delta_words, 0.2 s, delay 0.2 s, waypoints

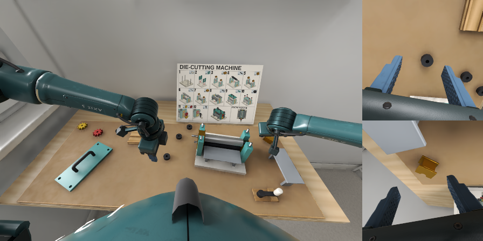R 392 447 365, 46 80 40, -89 37 28, 73. L -89 432 278, 1 99 12, 18 -12 98, 62. Base. Camera 538, 0 71 71, 100 0 0

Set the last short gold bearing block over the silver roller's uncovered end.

R right 1 down 11 away 3 tipaway 11 cw 15 tipleft 5 L right 0 tipaway 0 B500500500
